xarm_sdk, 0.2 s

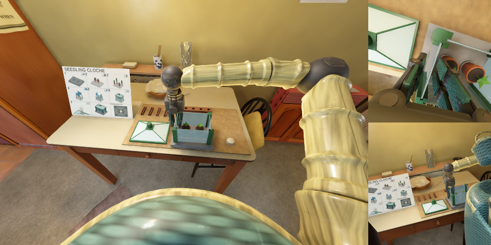R 561 86 877, 0 -2 -100, 1 -100 2, 24. Camera 130 7 1320, 69 7 -72, 9 -100 0
arm.set_servo_cartesian([561.4, 86.4, 877.1, 179.1, 0.1, 0.3])
arm.set_gripper_position(182)

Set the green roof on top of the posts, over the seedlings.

arm.set_servo_cartesian([560.6, 86.1, 883.9, 179.1, 0.1, 0.3])
